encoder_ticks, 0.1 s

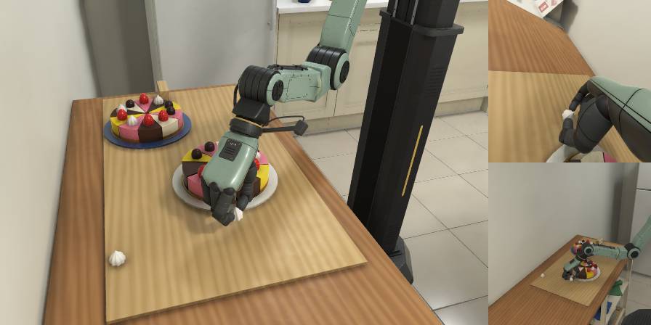R joints -40 28 80 0 -70 0, 587 458 41, 0 0 -100, 76 65 0, 9, tips 23 35 129, 24 75 131, 8 52 82, -14 50 73. Torso joints 692. Base. Camera 753 1066 579, -25 -80 -55, -96 29 1
1587,2364,2955,2048,1247,2046,9,23,35,129,24,75,131,8,52,82,-14,50,73,692,0,0,2048

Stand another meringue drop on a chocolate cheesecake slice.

1587,2366,2961,2048,1237,2046,7,23,37,128,25,71,129,8,52,83,-14,50,74,692,0,0,2048
